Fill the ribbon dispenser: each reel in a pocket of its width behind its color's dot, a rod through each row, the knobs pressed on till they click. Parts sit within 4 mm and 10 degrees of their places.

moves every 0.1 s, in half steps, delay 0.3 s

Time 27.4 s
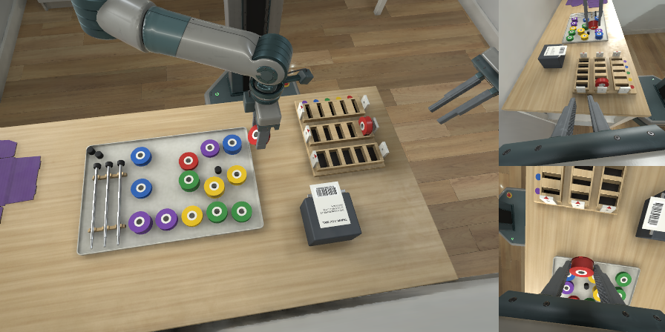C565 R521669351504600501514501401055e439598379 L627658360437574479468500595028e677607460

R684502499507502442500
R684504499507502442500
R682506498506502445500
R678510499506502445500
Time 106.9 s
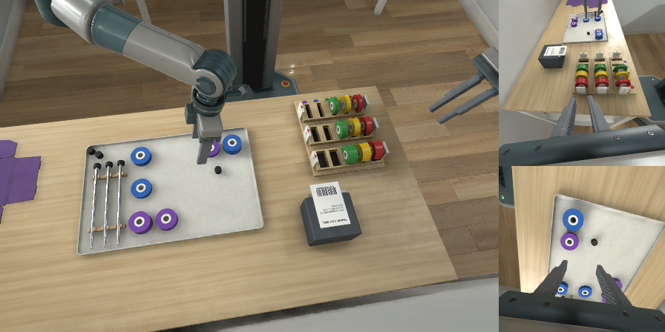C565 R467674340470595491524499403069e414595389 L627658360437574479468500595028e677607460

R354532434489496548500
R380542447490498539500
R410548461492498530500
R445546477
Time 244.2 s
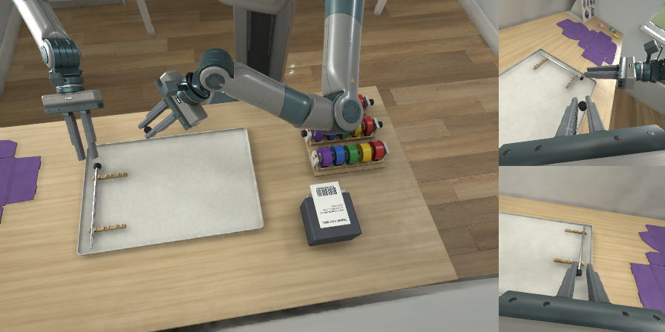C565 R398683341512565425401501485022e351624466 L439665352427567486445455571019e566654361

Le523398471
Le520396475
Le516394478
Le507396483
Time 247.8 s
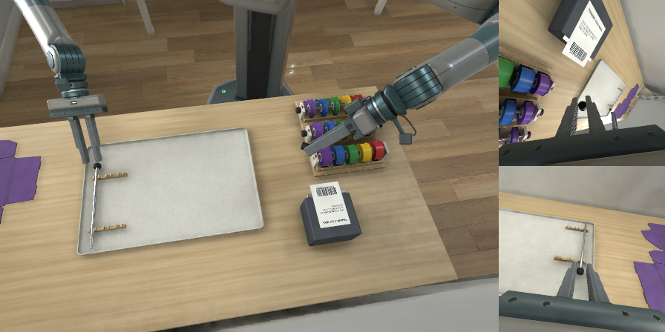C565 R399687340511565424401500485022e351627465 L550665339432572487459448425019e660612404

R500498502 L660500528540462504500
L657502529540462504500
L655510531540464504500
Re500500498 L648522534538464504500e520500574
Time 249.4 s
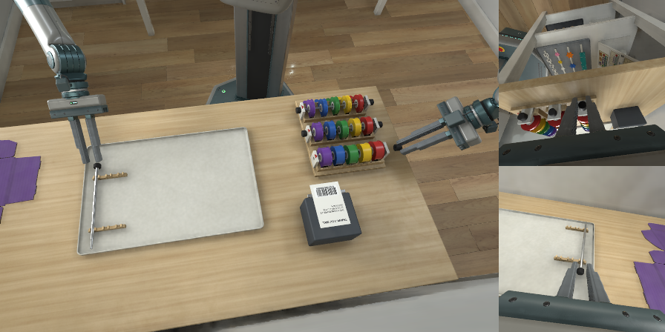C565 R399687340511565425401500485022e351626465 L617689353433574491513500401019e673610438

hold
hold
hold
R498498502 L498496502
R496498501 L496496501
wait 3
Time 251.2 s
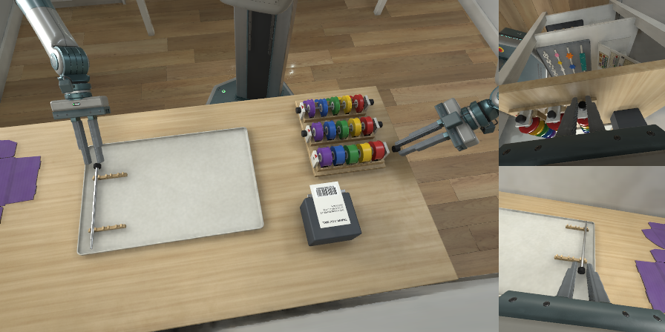C565 R399689340511564424401500486022e352628465 L617690353433574491513500401019e673611438

R500514502
R500514502
R500514502
R500514502
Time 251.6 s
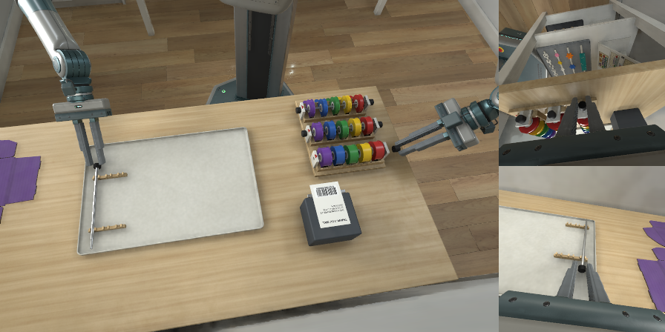C565 R399691340511564424401500486022e352630465 L617690353433574491513500401019e673611438

R500514502
R499514504
hold
R500498502
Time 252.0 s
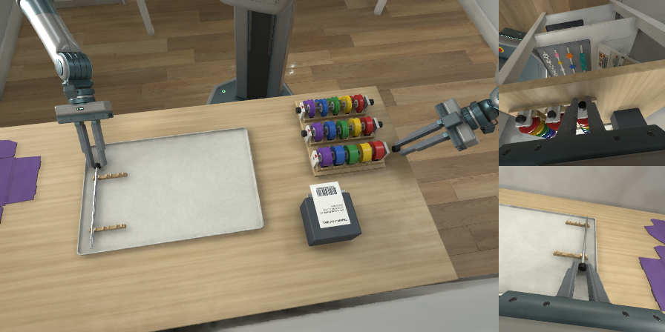C565 R399694340511564424401500486022e352631464 L617690353433574491513500401019e673611438

R498498502
hold
hold
hold
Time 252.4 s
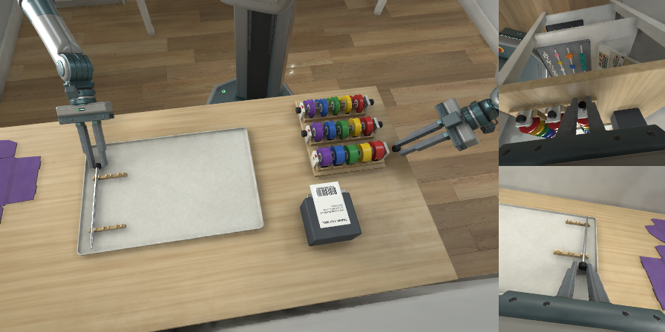C565 R399694340511564424401500486022e352632465 L617690353433574491513500401019e673611438

hold
R500498502500500500478
hold
hold
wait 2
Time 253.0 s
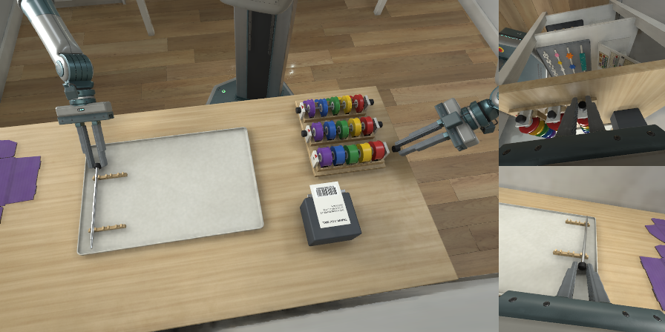C565 R399694340511564424401500486018e352632465 L617690353433574491513500401019e673611438

hold
R499490504
R499480504
R502458502
R508440501500498500500
R526426502500488500500
R549416500500478500500
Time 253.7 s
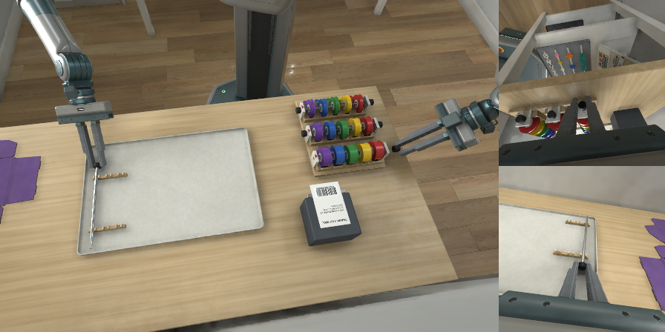C565 R399693340511564424401500486018e352631465 L616690352433574491513500401019e673611438

R581418501502462502500e500446474
R611422500502450502500e507438455
R632430501502442502500
R642440501502438502500
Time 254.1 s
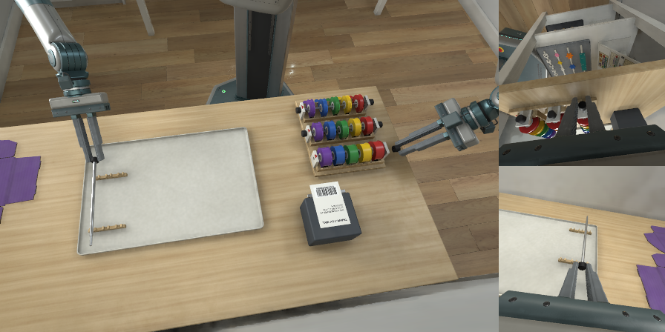C565 R403683340514564425402500481018e351626464 L617689353433574491513500401019e673611438

R643456503504436503500
R645468503504434503500
R643480503504434503500
R643488505502434502500
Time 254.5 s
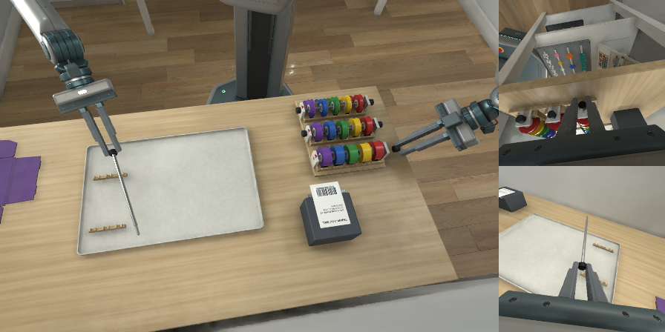C565 R421672340533566433411498454018e353618457 L617690353433574491513500401019e673611438

R643498507502434502500
R642504509502434502500e565522397
R640506508502434500500e576526393
R638506508502434500500
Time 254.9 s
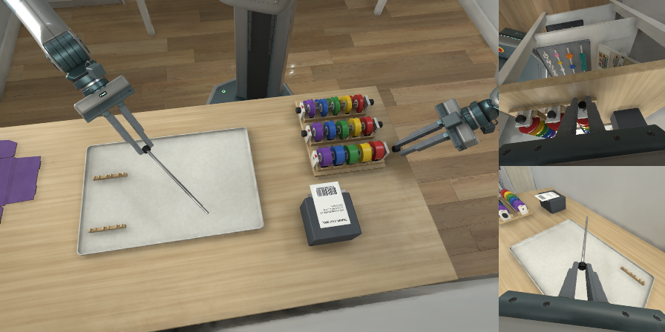C565 R447668340555568452436498423018e361616440 L617690352433574491513500401019e673611438

R636506508502436502500
R632510509502438502500
R616518509502444502500
R596530509502454502500
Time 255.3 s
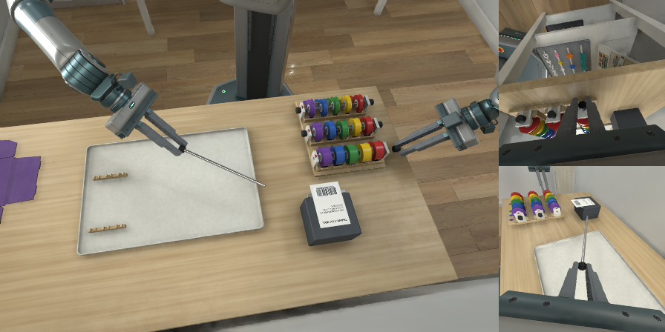C565 R469670341568570476468499405018e374620423 L617690353433574491513500401019e673610438

R566546507500468500500
R539554506
R517550505498492500500
R506540503
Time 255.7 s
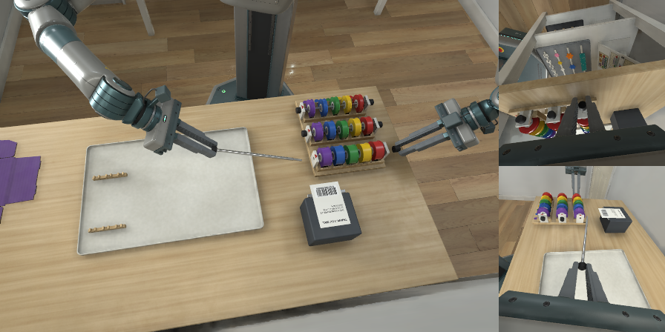C565 R487673342570571498497500400018e388625410 L617690352433574491513500401019e673610438

R502522502500498500500
hold
hold
hold
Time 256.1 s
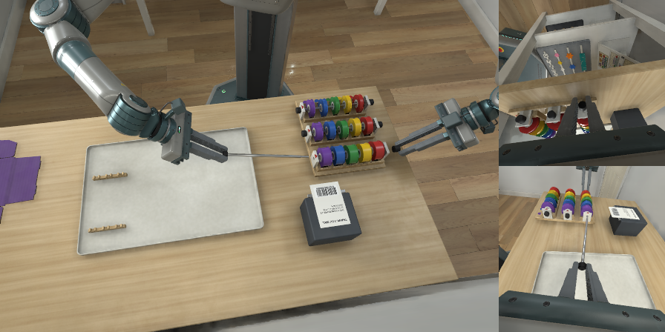C565 R491681342570571502503500400018e391630409 L616689353433574491513500401019e673610438

hold
R500498500
R503496496500498500500
R503496494
R505496495
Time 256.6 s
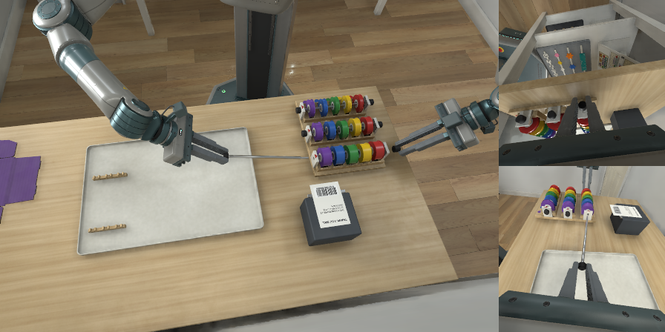C565 R491682342570571502503500400018e391630408 L617690353433574491513500401019e673610438

R503496496500498500500
hold
hold
hold
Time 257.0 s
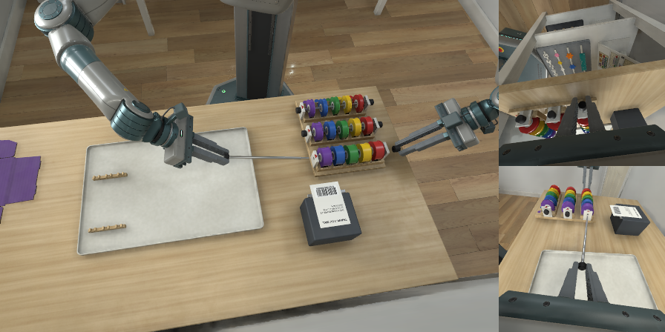C565 R492682341570571503504500400018e393630407 L617690352433574491513500401019e673610438

hold
R501498504498500500500
R504500503
R506500503
R510500504
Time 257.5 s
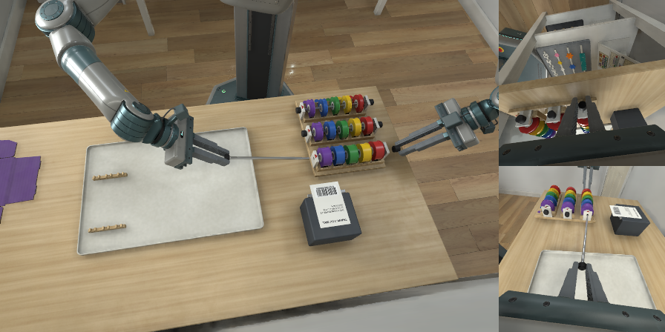C565 R492682341570571504505500400018e393630407 L617690353433574491513500401019e673610438

R512498504
R514498504
R514498502
R514500502
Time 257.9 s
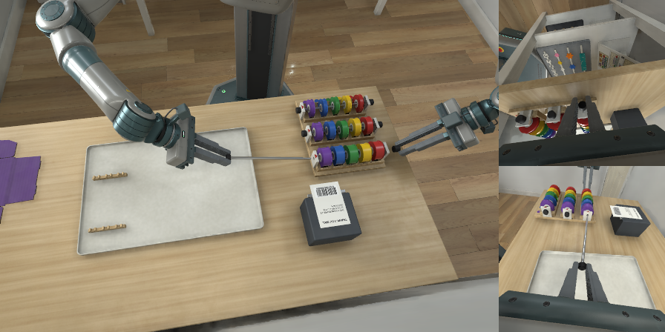C565 R493682341570571503505500400018e394630407 L617690353433574491513500401019e673610438

R514500502
R512502502
R514500502
R514500500
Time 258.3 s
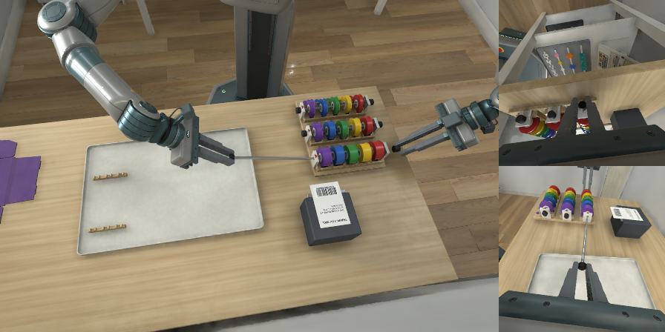C565 R496682341570571503505500400018e395630406 L617690353433574491513500401019e673610438

R514500500
R514500502
R514500502
R514500504
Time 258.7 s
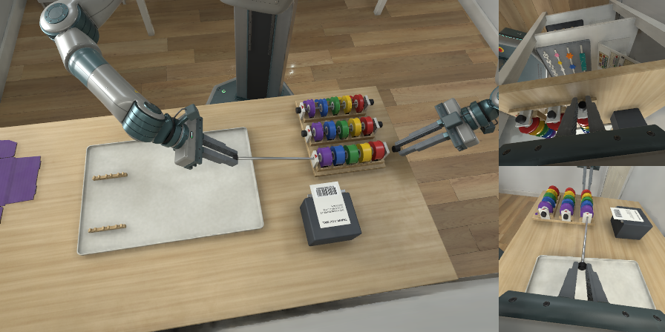C565 R498683341570571503505500400018e397630405 L617690353433574491513500401019e673610438

R514500504
R514498504
R514498504
R512496504
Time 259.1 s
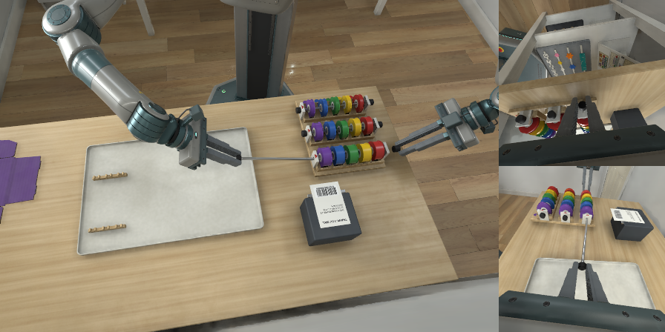C565 R500683341570571503505500400018e398631404 L617690353433574491513500401019e673610438

R507496505
hold
R501498504
hold
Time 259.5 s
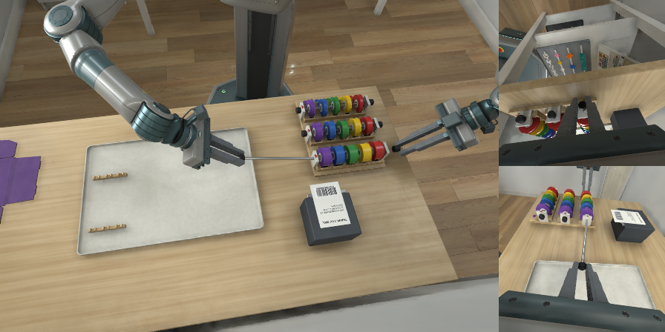C565 R502683341570571503505500400018e399631404 L617690353433574491513500401019e673610438

hold
R504500499500498498500
R511504496501496496500
R524512492501494492500
R536518488502490490500
R549522486500488488500
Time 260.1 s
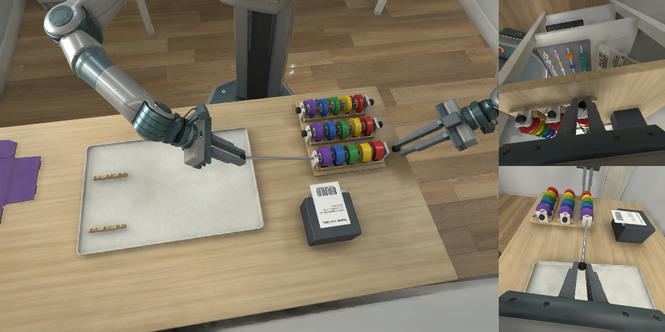C565 R503683341570571503505500400018e399631404 L617690353433574491513500401019e673610438

R563520488500488488500e567532474
R574514496500492490500e565522474
R583508503
R588502510
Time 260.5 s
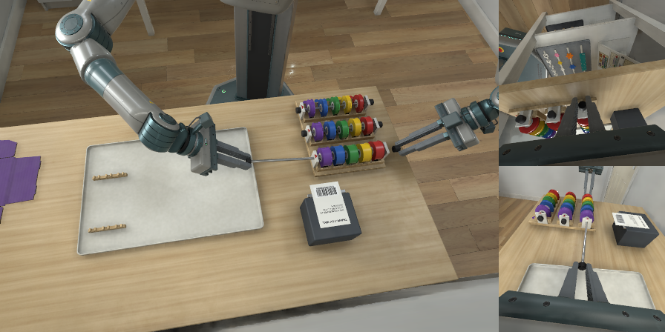C565 R509686339574567508511500401018e408636400 L617690352433574491513500401019e673610438

R589498512
R589498514
R585498514
R569498511
